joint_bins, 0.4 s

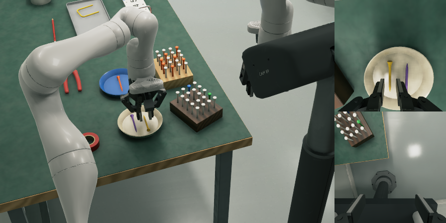R joints 9 21 -30 80 10 82 142, 445 -115 227, 0 0 -100, 0 -100 0, 85. L joints -11 60 -64 69 52 80 130, 620 183 45, 0 0 -100, -6 100 0, 22. Camera -556 293 1145, 72 -11 -68, -18 -98 -3

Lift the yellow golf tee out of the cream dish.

128 128 128 128 128 128 128 255 127 131 129 133 130 122 128 65
